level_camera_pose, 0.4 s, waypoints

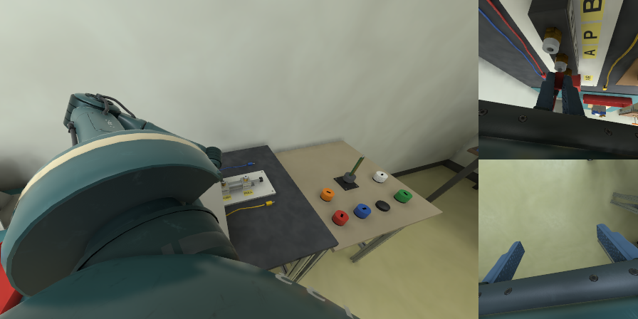R 494 228 -362, 0 100 0, -57 0 82, 110. L -224 487 409, -66 75 8, -14 -1 -99, 13. Base. Head 55 41. Camera 586, 0 65 76, 100 0 0
R623557159500600500443500582110 L444622352434575508486499401013 B500500500 E500500

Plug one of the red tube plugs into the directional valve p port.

R623557160500600500443500582110 L444624352436576508487499401000
